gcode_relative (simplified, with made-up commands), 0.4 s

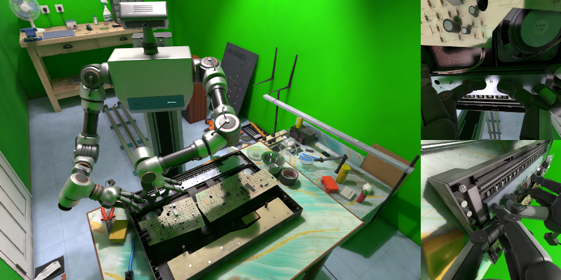R 513 -106 65, 2 78 -62, -20 61 77, 0, tips 0 26 135, 23 9 155, 0 34 155, -23 9 155. L 473 -11 55, -3 12 -99, 23 -96 -12, 16, tips 0 19 128, 23 -103 129, 0 -15 131, -23 -103 129. Base. Camera 1162 116 882, -79 11 -61, 13 99 0

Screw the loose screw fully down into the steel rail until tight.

T1 M100 (index) 0.0 -1.0 -0.3
T1 M100 (middle) 0.0 -2.3 0.4
T2 G91 G1 X-0.6 Y-0.3 Z4.5 A-0.2 B0.0 C42.1 S15.0
T2 M100 (thumb) 0.0 -3.5 0.7
